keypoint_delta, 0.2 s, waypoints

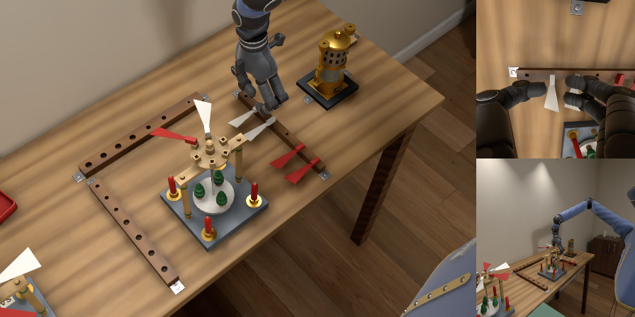R 48 1060 858, 8 99 -7, 62 -10 -78, 27, tips 0 -26 158, 15 23 161, -15 23 160. Base. Camera 1972, 0 84 55, 100 0 0

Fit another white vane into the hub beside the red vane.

R501516499502500497498501505t500500500i500500500m500500500 B500500500
